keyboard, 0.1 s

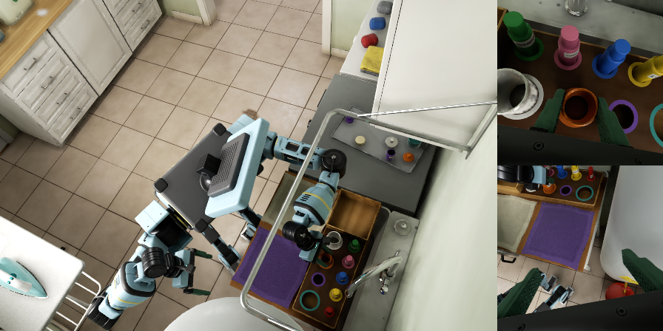R -344 1279 306, 58 82 0, 0 0 -100, 110. L 61 1505 403, 51 82 -26, -45 0 -90, 42. Base. Camera 1596, -14 87 48, 99 16 0

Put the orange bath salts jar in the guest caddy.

L> f4 x4
